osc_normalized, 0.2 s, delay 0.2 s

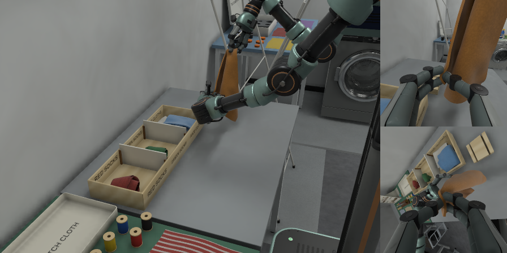R 476 -110 348, 30 47 -83, -38 -74 -56, 0, tips 0 -7 144, 12 6 146, -12 7 146. L 531 -49 175, 15 -97 -17, -99 -15 1, 0, tips 0 6 143, 12 -8 145, -12 -7 145. Base. Camera 139 1247 800, 31 -81 -50, -94 -35 -1

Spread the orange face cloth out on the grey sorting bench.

[0.000, 0.000, 0.000, 0.000, 0.000, 0.000, 1.00, 0.000, 0.000, 0.000, 0.000, 0.000, 0.000, 0.000, 0.000, 0.000, 0.000, -0.005, -0.002, 0.000, 0.000, 0.000, 0.85, 0.000, 0.089, 0.028, 0.000, -0.073, 0.025, 0.000, -0.073, 0.019, 0.000, 0.000, 0.000]
